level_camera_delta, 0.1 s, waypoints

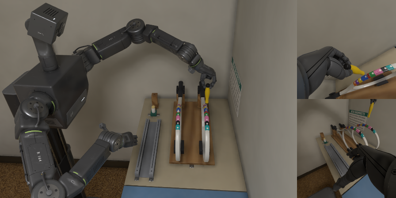R -179 809 875, -34 80 50, 87 6 49, 81, tips 13 -10 103, 18 89 104, 3 90 105, -11 90 102, -24 88 86. L 227 666 1064, 0 100 4, -100 0 -3, 10, tips 12 -27 104, 19 -50 105, 4 -49 105, -9 -36 47, -18 -35 43. Base. Camera 1097, -4 56 83, 100 8 0

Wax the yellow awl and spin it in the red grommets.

R501501500500500500500r500500500 L502504500500536498490t503483494i499509497m501508496r500500500l501501501 B500500500
